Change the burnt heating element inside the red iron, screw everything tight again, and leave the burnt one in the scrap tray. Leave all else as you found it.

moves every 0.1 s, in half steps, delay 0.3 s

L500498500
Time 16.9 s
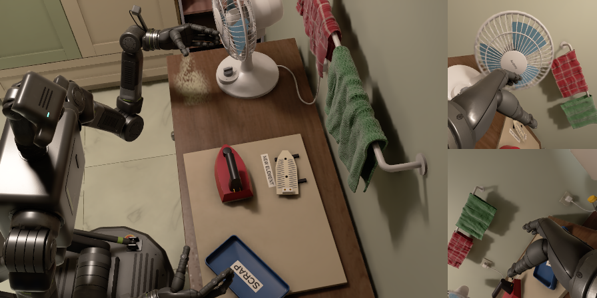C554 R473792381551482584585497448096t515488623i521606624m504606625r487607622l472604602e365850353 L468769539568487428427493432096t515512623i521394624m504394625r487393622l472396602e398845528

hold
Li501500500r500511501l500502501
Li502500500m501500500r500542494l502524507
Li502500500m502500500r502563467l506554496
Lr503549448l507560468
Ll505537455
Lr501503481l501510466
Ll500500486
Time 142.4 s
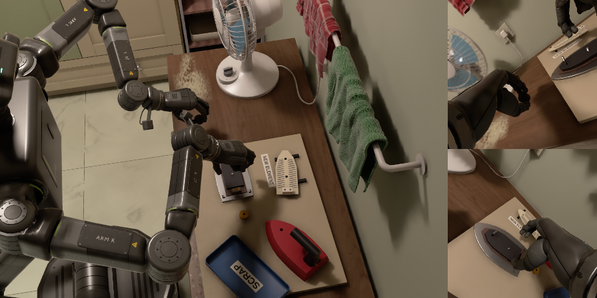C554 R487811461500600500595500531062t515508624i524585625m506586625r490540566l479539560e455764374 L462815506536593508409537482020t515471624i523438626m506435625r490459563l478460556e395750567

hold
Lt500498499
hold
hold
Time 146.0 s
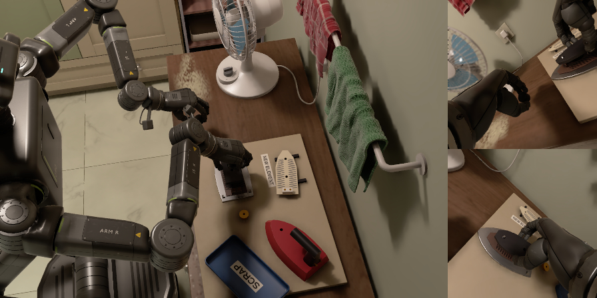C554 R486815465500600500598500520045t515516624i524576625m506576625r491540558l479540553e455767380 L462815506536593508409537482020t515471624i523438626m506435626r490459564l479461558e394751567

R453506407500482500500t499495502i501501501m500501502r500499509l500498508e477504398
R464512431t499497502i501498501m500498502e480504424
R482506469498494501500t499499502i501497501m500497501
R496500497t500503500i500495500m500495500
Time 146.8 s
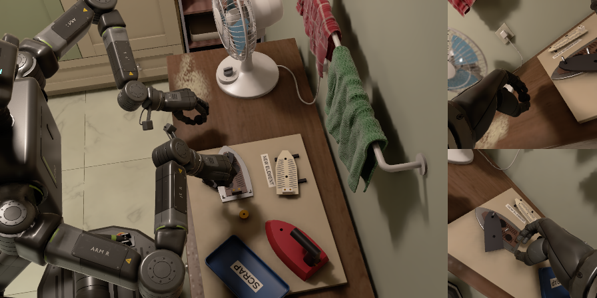C554 R478809448501600499595500531021t515529625i524564626m506565625r490540566l478538560e452763361 L462815506536593508409537482020t515471624i523438626m506435626r490459564l479461558e394751567

Rt500505500i500494500m500495500
Rt500505500i500494500m500495500
Rt500503500i500496500
R498500505501510497500t500494500i500509500m500508500 L497498504500506500500
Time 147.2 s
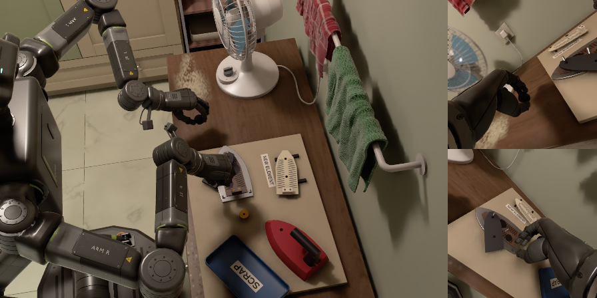C554 R478809448500600499595500531009t515534625i524557626m506558626r490540566l478539560e452763361 L462815506536593508409537482020t515471624i523438626m506435626r490459564l479461558e394751567

R494502515504524495500t500487500i500516500m500514500 L495498512500514500500
R493506525503534494500t500483500i500520499m500518500 L493498520500522500500
R494506526503538494500t500482500i500519500m500518500 L493498525500524500500
R495508528505538493500t500484500i500516500m500516500 L495496524500524500500
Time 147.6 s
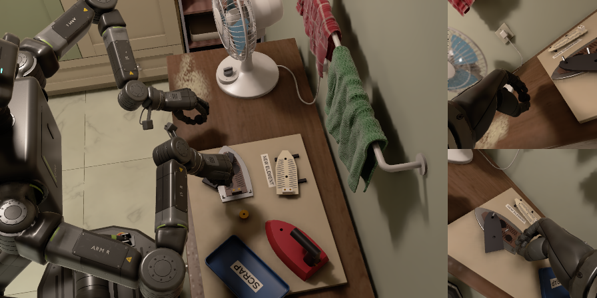C554 R478810448501600499596499529002t515537625i524554626m506556626r490540566l478539560e452763362 L462815506536593507409537483020t515471624i523438626m506435626r490459564l479461558e394750567

R496508525505538493500 L496496521500522500500
R495508524505538493500 L495496512499518498500
R495506524505538493500e501512564 L497498504
R496508525503538494500 L499498498500502500500
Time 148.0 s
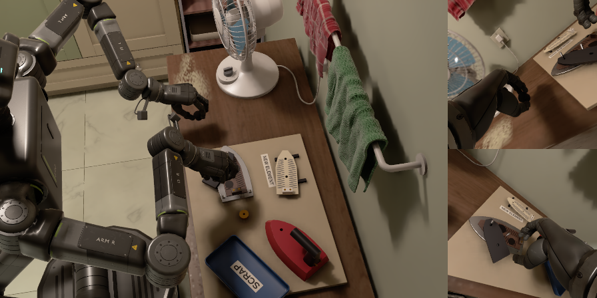C554 R477811454505600501600495505048t515516625i524578626m506579626r490540566l478539560e454767372 L461815511537593502407537497020t515471624i523438626m506435626r490459564l479461558e383749572

R496508525502538492500e499506567
R493510525503538494500e498500565
R493510525505538493500e497490564
R495512524505536493500e495488560
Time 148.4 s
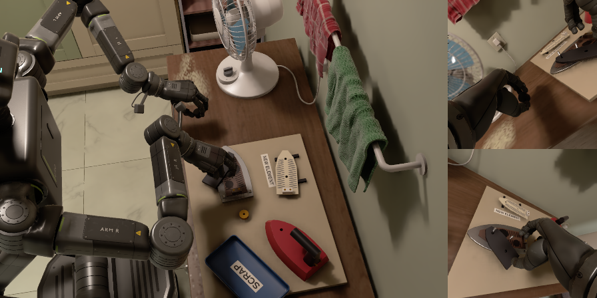C554 R477813459511599502597490478057t515511625i524583626m506583626r490540566l478539560e454770384 L461815513537593498407537504020t515471624i523438626m506435626r490459564l479461558e378748574

R496514521505534493500e494488558
R498512513502524495500e494492542
R498504505501512497500e497496523
hold
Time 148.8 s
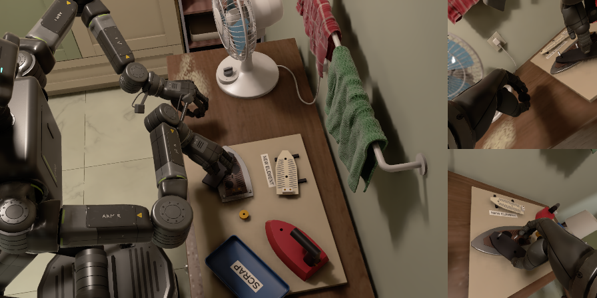C554 R476816465516599502587486453057t515511625i524583626m506583626r490540566l478539560e454769397 L461815513537593499407537504020t515471624i523438626m506435626r490459564l479461558e378748574

hold
hold
R499498498
hold
